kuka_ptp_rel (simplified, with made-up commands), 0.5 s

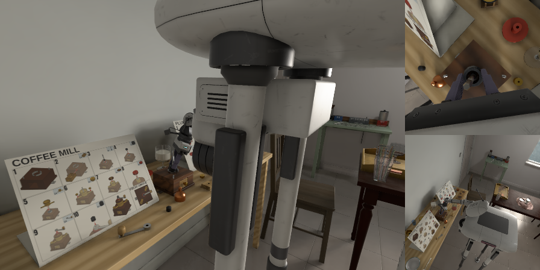R joints 93 99 -98 104 -64 65 -54, 658 -260 108, 21 34 -92, 84 -54 0, 39. Torso joints 642. Base. Camera -17 412 490, 59 -77 -24, -79 -61 3

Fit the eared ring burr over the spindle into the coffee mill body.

PTP_REL {A1 1.65, A2 1.89, A3 -0.87, A4 3.22, A5 -1.80, A6 -4.92, A7 11.22}
GRIP(28.9)
